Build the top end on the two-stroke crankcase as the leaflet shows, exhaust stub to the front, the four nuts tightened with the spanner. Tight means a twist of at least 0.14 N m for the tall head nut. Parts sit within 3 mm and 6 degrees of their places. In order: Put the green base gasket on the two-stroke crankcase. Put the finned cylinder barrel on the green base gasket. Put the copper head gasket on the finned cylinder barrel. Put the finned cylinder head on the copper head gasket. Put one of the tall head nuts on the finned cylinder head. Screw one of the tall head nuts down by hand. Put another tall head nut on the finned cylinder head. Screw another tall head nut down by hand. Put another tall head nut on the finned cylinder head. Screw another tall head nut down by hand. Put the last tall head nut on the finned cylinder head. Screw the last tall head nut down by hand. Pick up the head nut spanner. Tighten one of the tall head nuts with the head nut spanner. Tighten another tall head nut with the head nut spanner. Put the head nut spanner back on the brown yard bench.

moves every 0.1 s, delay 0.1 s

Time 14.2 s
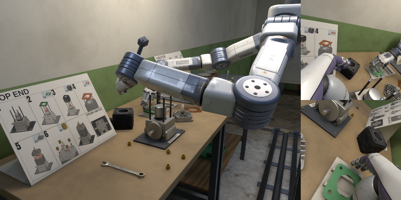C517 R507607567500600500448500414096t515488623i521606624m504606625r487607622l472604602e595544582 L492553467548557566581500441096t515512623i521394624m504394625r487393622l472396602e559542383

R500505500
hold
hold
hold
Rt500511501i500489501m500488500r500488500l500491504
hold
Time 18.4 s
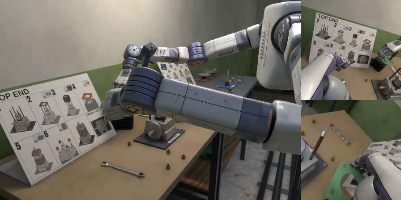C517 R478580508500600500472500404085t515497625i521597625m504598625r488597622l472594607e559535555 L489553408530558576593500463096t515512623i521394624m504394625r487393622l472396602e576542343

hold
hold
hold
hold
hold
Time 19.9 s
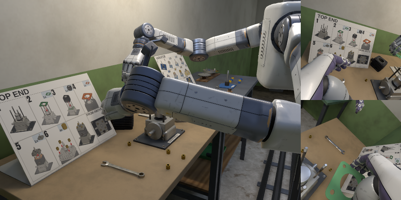C517 R493554502500600500460500409085t515497625i521597625m504598625r488597622l472594607e565530570 L489553407530557576593500463096t515512623i521394624m504394625r487393622l472396602e576542343

R546497484500506500500t501514501i499492501m501496500r499498500
R541507485500505499500
R532514489500505499500
R518518493500504499500
R508517497500503500500
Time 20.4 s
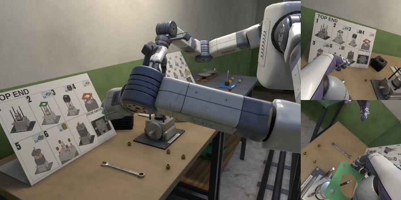C517 R512556495500600501450501413085t516497624i521597625m505598625r487597621l472594607e572536576 L489553407530557576593500463096t515512623i521394624m504394625r487393622l472396602e576542343

R502512499
hold
Rt499514502r501497501
hold
R500500500
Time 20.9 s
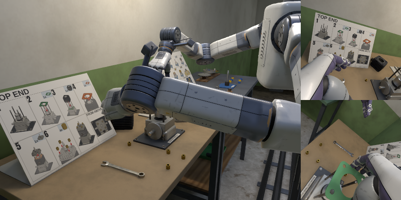C517 R513559495500600501449501414086t516497625i521597625m505597625r487597622l472594607e573537576 L489553407530557576593500463096t515512623i521394624m504394625r487393622l472396602e576542343

R500502500r500499500
R500506500500499502500
R500509500
R500510501501499502500
R500512500
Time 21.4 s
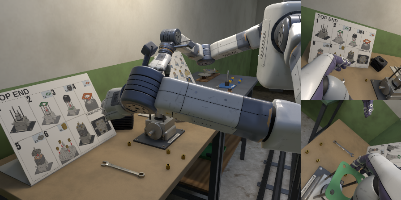C517 R513562495498600501450500414085t515497625i521597625m505598625r487597622l472594607e574539576 L489553407530557576593500463096t515512623i521394624m504394625r487393622l472396602e576542343

R500515500500500500500
R500519500
R500521500
R500523500
R500522500
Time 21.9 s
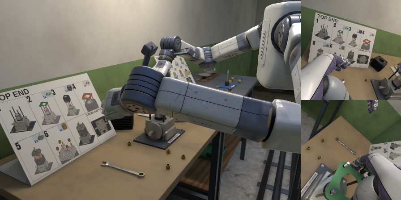C517 R513571495498600501450500414085t515497625i521597625m505598625r487597622l472594607e577543576 L489553407530557576593500463096t515512623i521394624m504394625r487393622l472396602e576542343

R500520500
R501518500
R501516500t499513501i501492501m499497500r500498500l501499500
R501513500
R500509500
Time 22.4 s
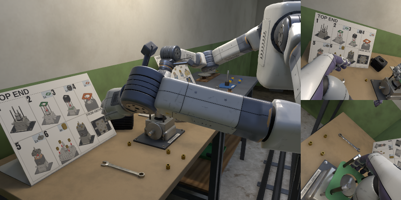C517 R513580495498600501450500414086t515497625i521597625m504598625r487597622l472594608e579547575 L489553407530557576593500463096t515512623i521394624m504394625r487393622l472396602e576542343

Ri500492502r500497500l501502499
hold
R500502501
hold
R500500500500500500500t500514502i499492501m500497501r500497501l502499501
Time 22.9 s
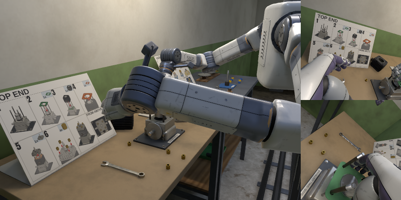C517 R513581495497600501450500413086t515496625i521597626m504598625r488597621l471595607e579547575 L489553407530557576593500463096t515512623i521394624m504394625r487393622l472396602e576542343

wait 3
R500500500500500500500i500493501m500497500r500499500l502501499
hold
Rl502500500
hold
Rt500513501
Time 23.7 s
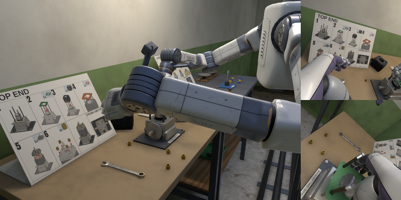C517 R513581495497600501450500413086t515496625i521597626m504597626r488597622l472596607e579547575 L489553407530557576593500463096t515512623i521394624m504394625r487393622l472396602e576542343

R501501501t500506501i500497501m500499500r500499500l501499500
R501502501t499500500i500501500m500501500r500501500
R501502501500500499500t500498500i500502500m500503500r500503500l501502499
R501502501t500496499i500502500m500504500r500504500l501505498
Rt500494499i500505499m500507500r500509500l500510495
